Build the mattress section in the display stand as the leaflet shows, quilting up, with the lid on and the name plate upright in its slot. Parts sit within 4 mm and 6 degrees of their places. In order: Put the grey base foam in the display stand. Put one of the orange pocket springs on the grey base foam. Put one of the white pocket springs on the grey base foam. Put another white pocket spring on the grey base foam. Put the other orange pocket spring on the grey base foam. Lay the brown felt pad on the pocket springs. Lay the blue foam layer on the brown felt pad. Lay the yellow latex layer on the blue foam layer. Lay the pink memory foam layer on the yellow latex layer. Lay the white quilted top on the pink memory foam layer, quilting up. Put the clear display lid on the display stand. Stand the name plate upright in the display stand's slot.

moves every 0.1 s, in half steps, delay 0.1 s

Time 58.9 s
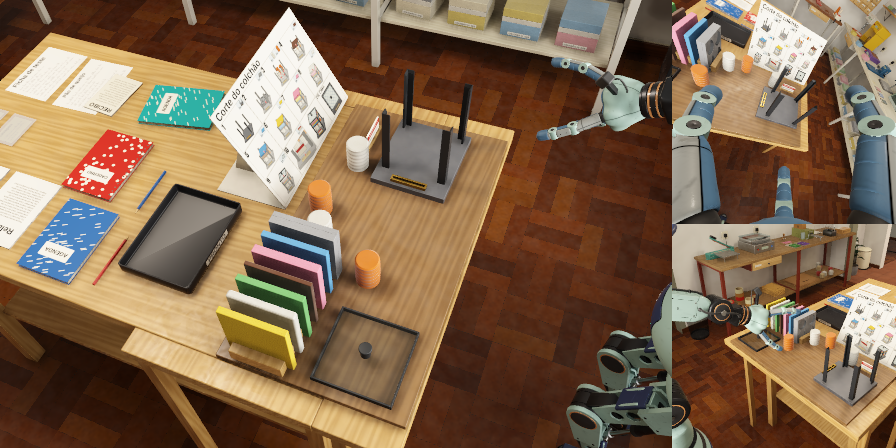C553 R593712476426549547554502584142t500418647i571541647m429541647e711659404

hold
E500490
E501466
E501439
E502424
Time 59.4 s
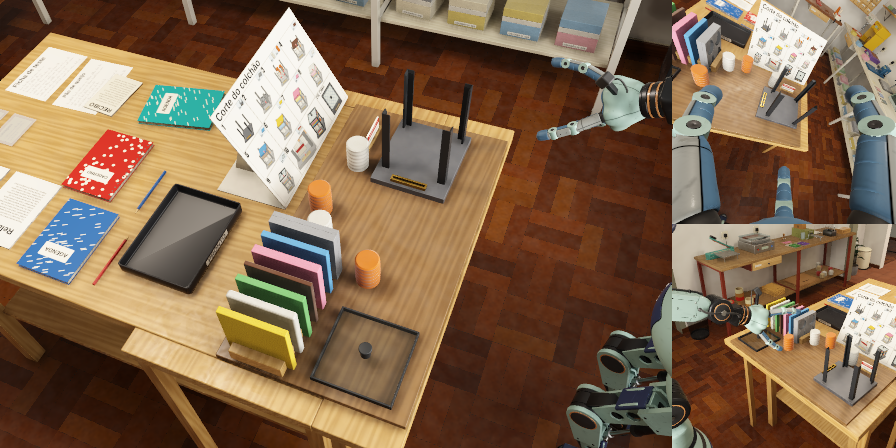C553 R593712476426549547554502584142t500418647i571541647m429541647e711659404

E502430
hold
hold
hold
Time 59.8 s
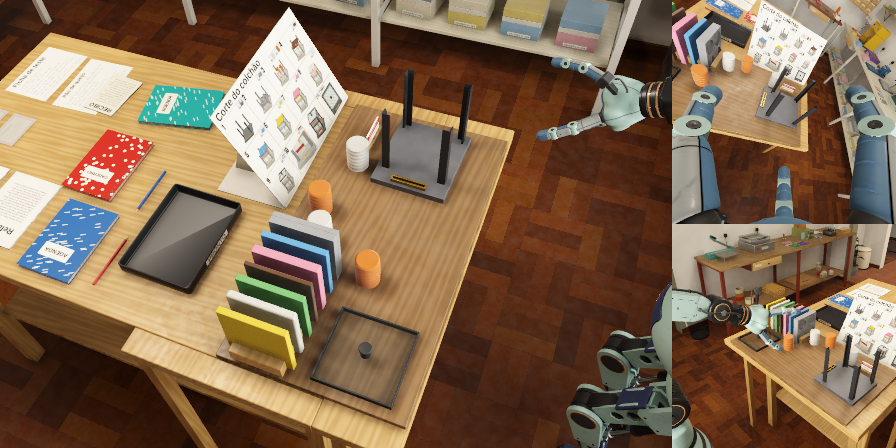C553 R593712476426549547554502584142t500418647i571541647m429541647e711659404

hold
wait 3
B501501500
B505504500
B511510500
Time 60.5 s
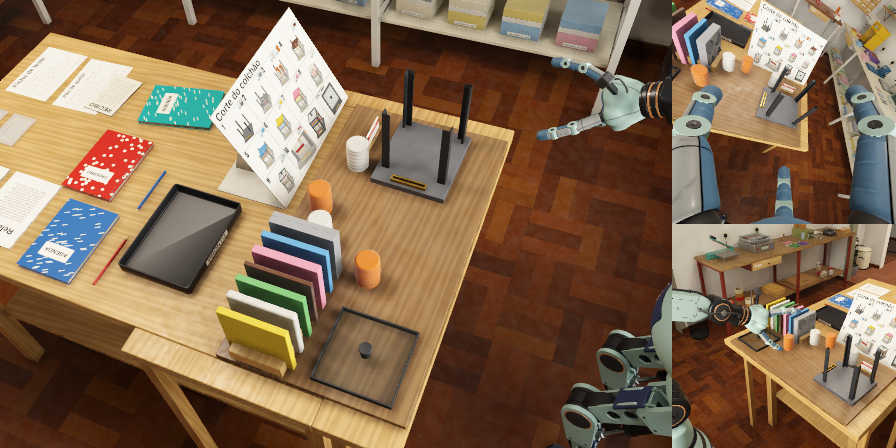C553 R593712476426549547554502584142t500418647i571541647m429541647e710659404

B518517500
B525522500
B530527500
B535531500
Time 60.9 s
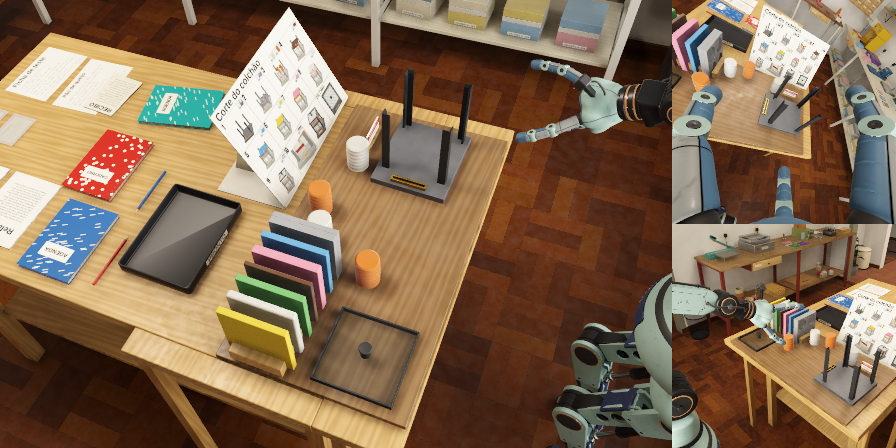C553 R581712475426549547554502584142t500418647i571541647m429541647e701659403

B537533500
B538534500
B539535500
B538534500
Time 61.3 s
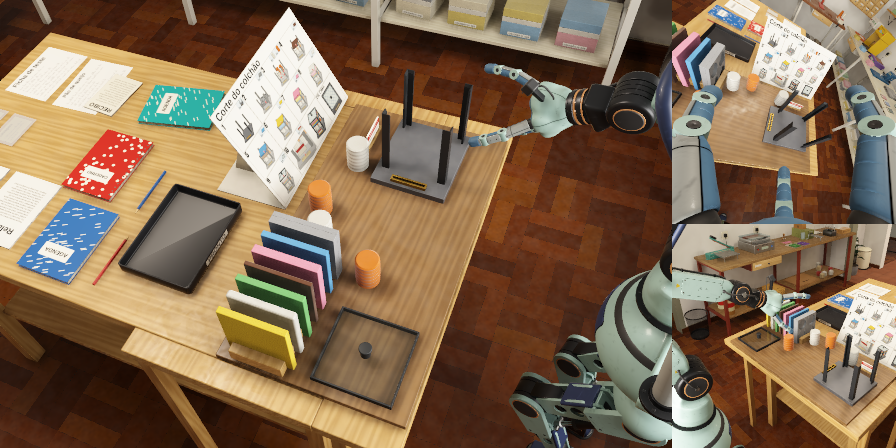C553 R559712474426549547554502584142t500418647i571541647m429541647e680659401

B536532500
B532529500
B526524500
B520518500
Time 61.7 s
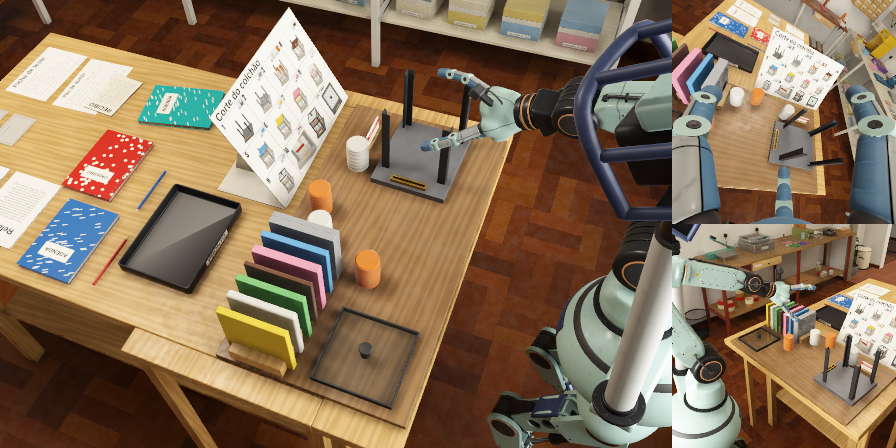C553 R541712473427549547554502584142t500418647i571541647m429541647e659659400

B514513500
B507506500
hold
hold
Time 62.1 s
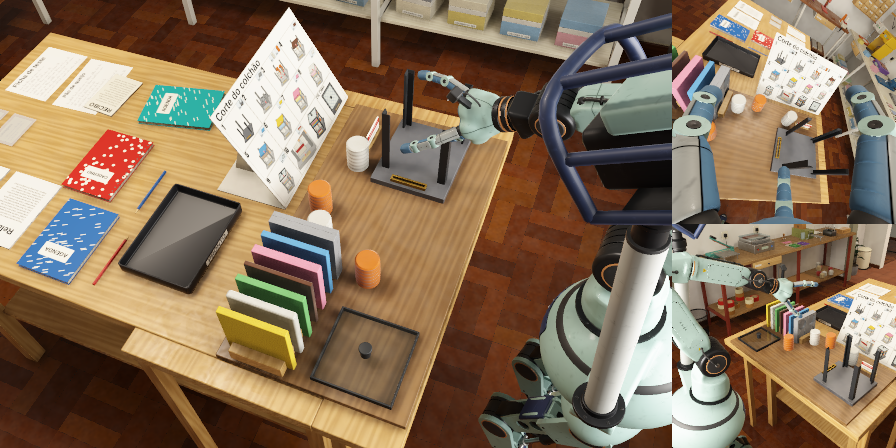C553 R532712472427549547555501584142t500418647i571541647m429541647e650659399

hold
hold
hold
hold
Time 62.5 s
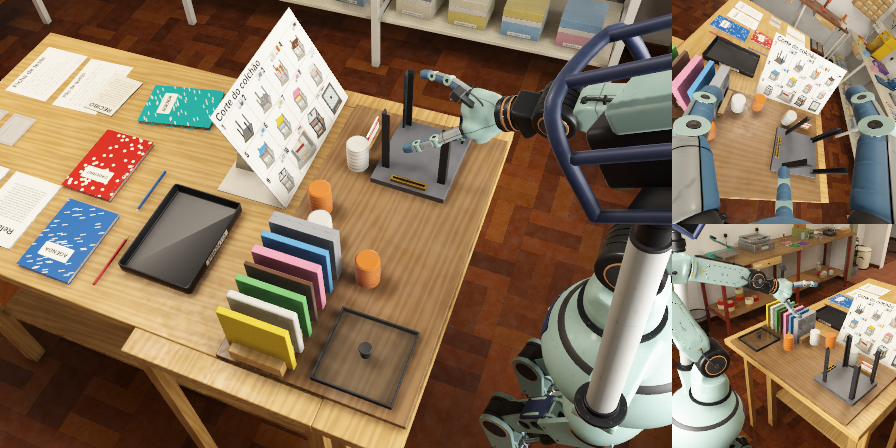C553 R533712472426549547554502584142t500418647i571541647m429541647e651659399

hold
E496501
E478505
E449513
E420521
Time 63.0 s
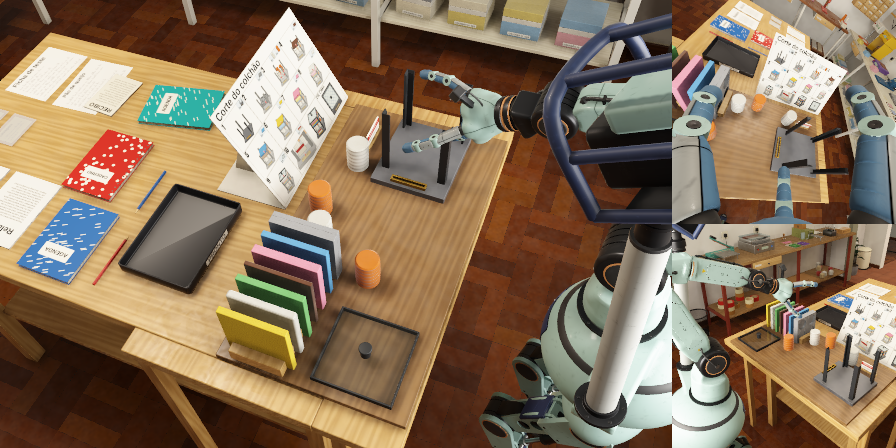C553 R533712472426549547554502584142t500418647i571541647m429541647e650659399

E406525
E414523
E442516
hold
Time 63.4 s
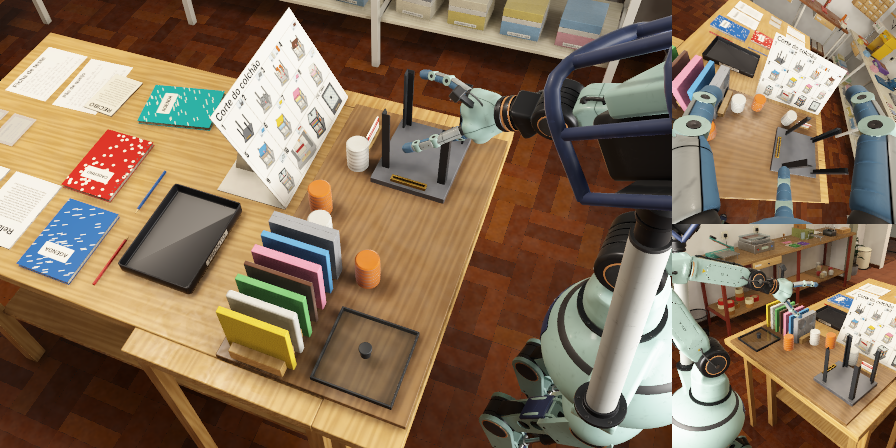C553 R533712472426549547554502584142t500418647i571541647m429541647e650659399

hold
hold
hold
hold
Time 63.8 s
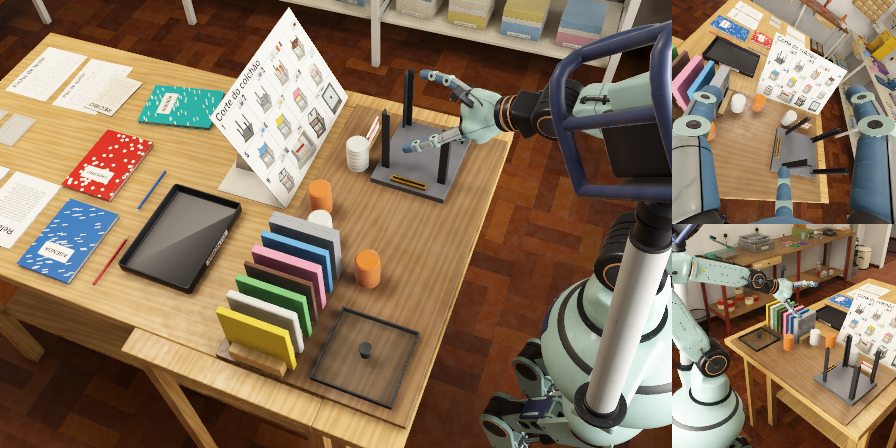C553 R533712472426549547554502584142t500418647i571541647m429541647e650659399

hold
R481508499495498491500t500504500i496498500m504498500
R458518497490494483500t500512500i490494500m510494500
R439526495486492475500i490494500m510494500
R428532491481492471500t500510499i491495499m509495499
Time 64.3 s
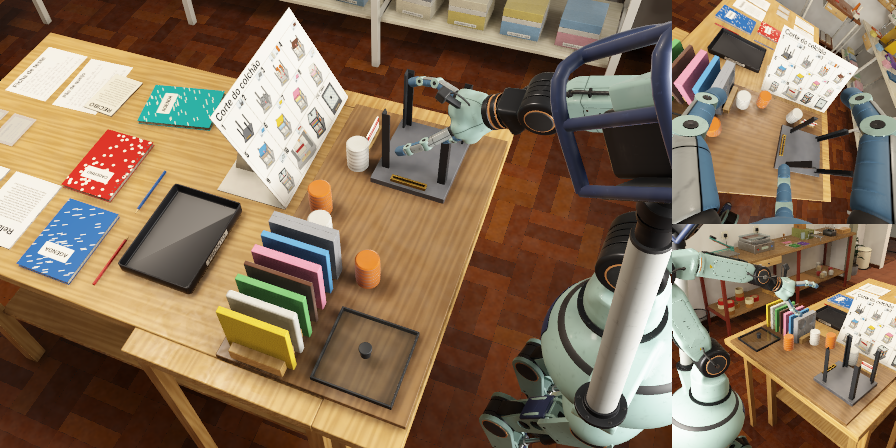C553 R527714472430557542552501585132t500426647i564537647m436537647e646657404

R423534489480492469500t500507500i491495500m509495500
R422534486483492467500t500506500i490495500m510495500
R422536486483492467500t500505500i490494500m510494500
R420538486482494469500t500506500i490494500m510494500
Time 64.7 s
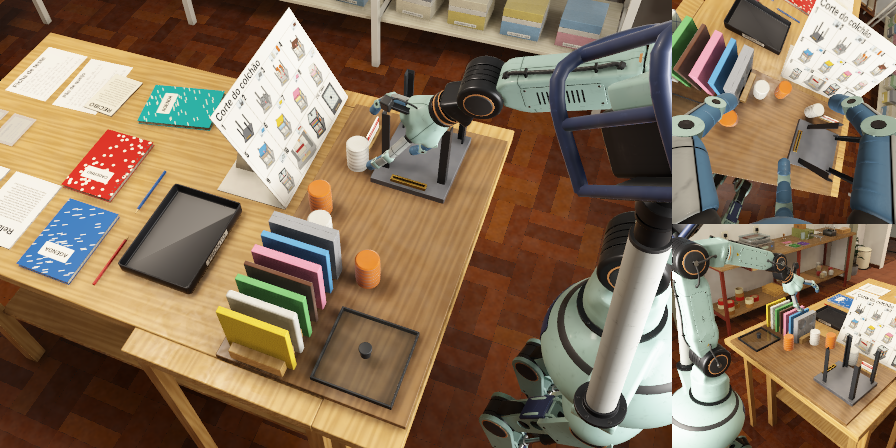C553 R511722469445578529548501588109t500435647i553531647m447531647e626653417

R418538485482494469500t500507500i490494500m510494500
R419538483483494467500t500508500i490494500m510494500
R419542483483494467500t500508500i490494500m510494500
R419544483484494470500t500509500i490494500m510494500
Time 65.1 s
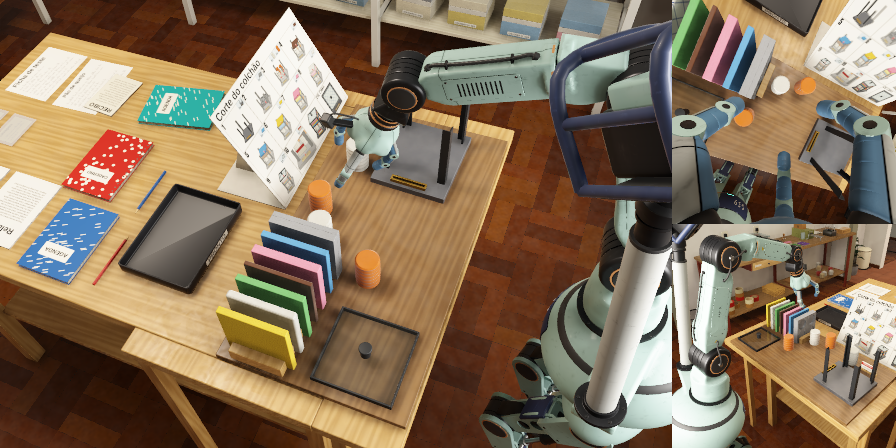C553 R496730465462591518545501589088t500442647i543525647m457525647e600655427

R417544482484494470500t500509500i490494500m510494500
R415546482483494467500t500509500i495497500m505497500
R421556482484494470500t500512500i495497500m505497500
R432566482484494474500t500512500m503498500
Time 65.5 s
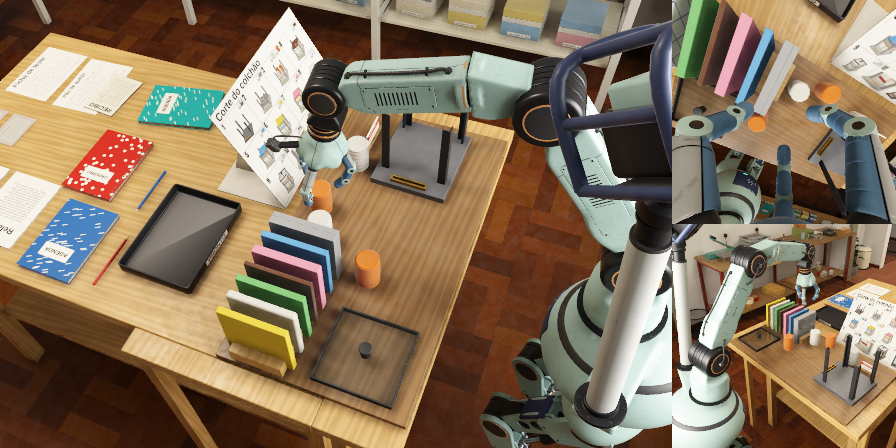C553 R476742460489599503541502591064t500455647i532518647m468518647e570669434

R459566488489496485500t500502500i495497499m505497499
R484554496496498494500t500511497i484491494m516491494
R500532500t500505499i495497499m505497499
R500512500t500514496i487493495m513493495
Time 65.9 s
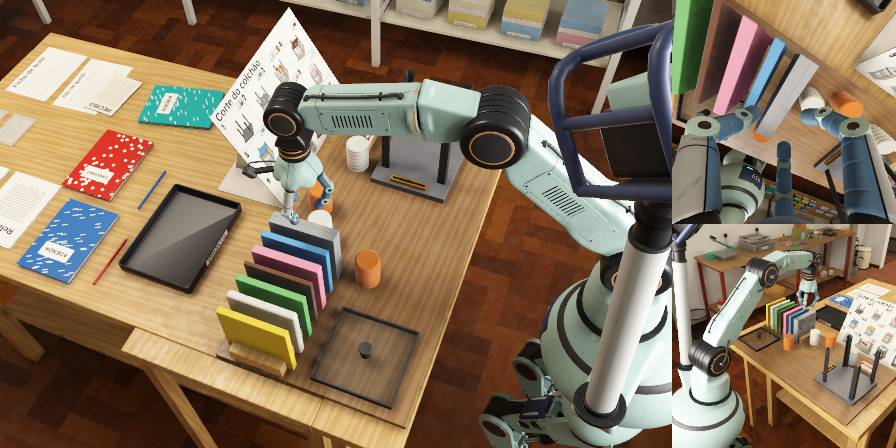C553 R469754458499600496539504592049t500462646i526515646m474515646e553685438

R500502500t500499502i508505503m492505503
Rt500497502
hold
hold
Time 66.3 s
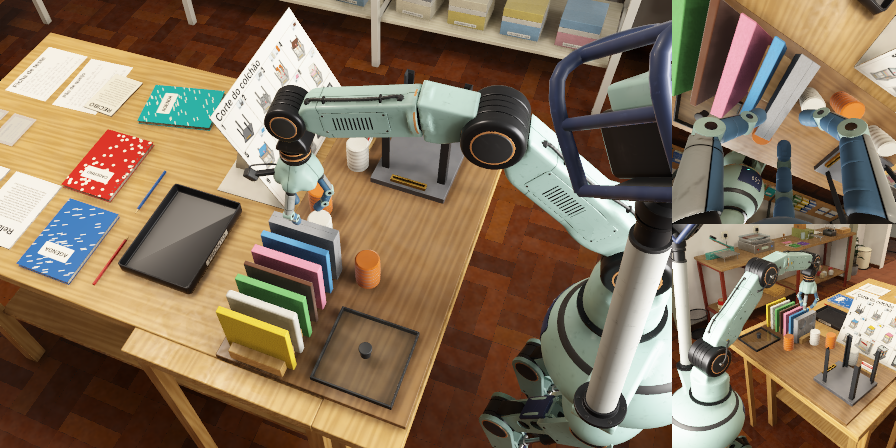C553 R469756458499600497539504592046t500468647i526515646m474515646e553685438

R499520502
R500542504
R500554504
R499552502499502502500
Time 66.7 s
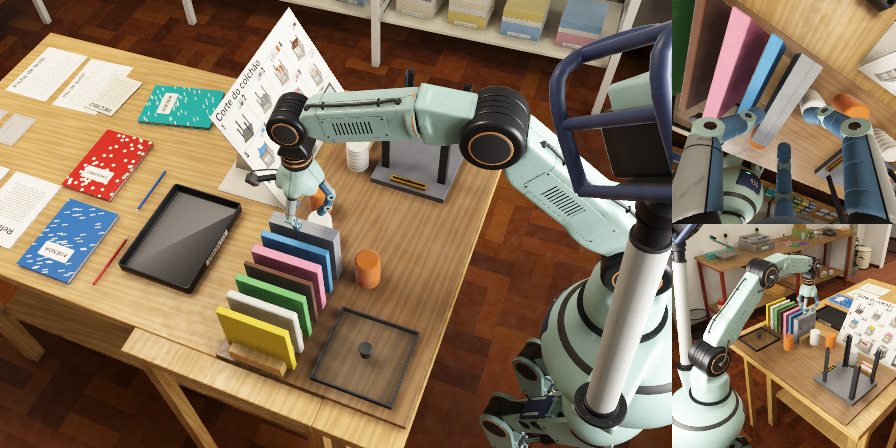C553 R469761459499600497539504592050t500467647i528517647m472517647e553685438

R500544500
R500532500500500500500
R500516500
R500506500
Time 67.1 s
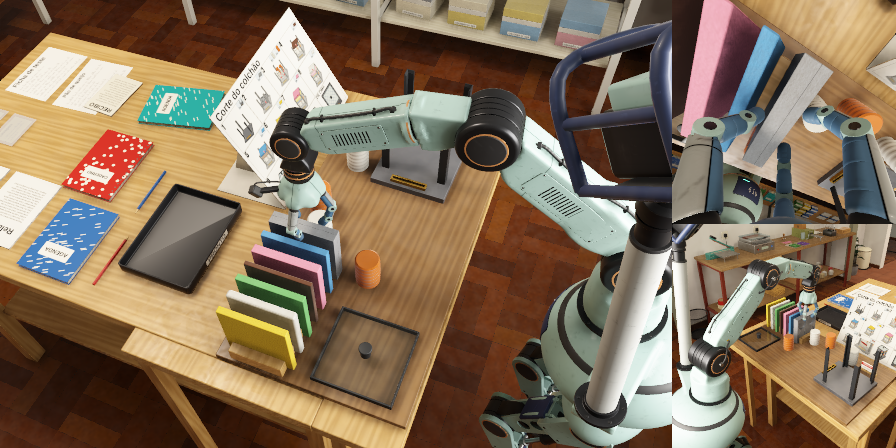C553 R469770459499600496539504592050t500467647i529517647m472517647e551687439

hold
hold
Rt500506500i496497500m504497500
hold
Rt500506500i496497500m504497500
